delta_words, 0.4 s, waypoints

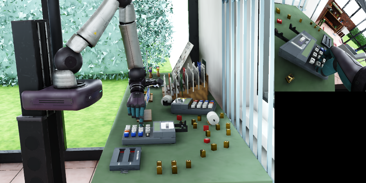R -7 449 1477, -1 99 -14, -6 -14 -99, 10, tips 15 29 124, 15 63 126, 7 46 62, -10 42 56, -22 42 51. Base. Camera 501, -1 21 98, 100 5 0

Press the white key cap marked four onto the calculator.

R up 14 near 3 tipaway 8 tipright 1 open 1t500500500i499502500m500499506r500499503l500500503 B500500500
